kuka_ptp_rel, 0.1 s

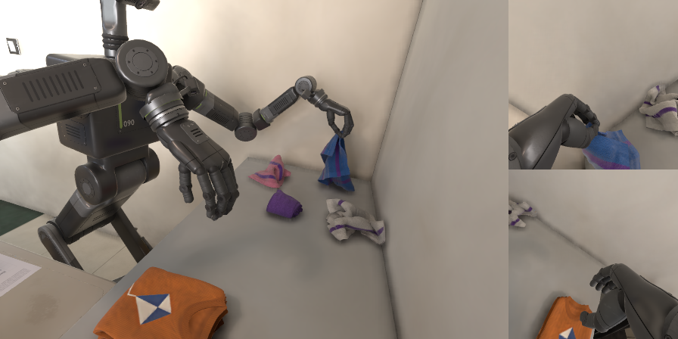R joints 91 58 -71 117 -112 84 -128, 478 -229 1063, -1 0 -100, 100 8 -1, 50, tips 15 14 124, 21 79 125, 4 79 125, -12 79 122, -28 81 110. L joints 42 44 3 93 41 -79 3, 577 464 1047, 31 2 -95, -95 -8 -31, 0, tips 15 -48 121, 21 -55 124, 4 -59 125, -13 -53 122, -28 -56 109. Torso joints 289. Base. Camera 715 -563 1304, -38 83 -40, 89 45 9

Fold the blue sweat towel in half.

R: GRIP(49.6)
L: PTP_REL {A1 -0.07, A2 -0.01, A3 -0.02, A4 0.18, A5 -0.21, A6 0.09, A7 0.16}
L: GRIP(0.4)
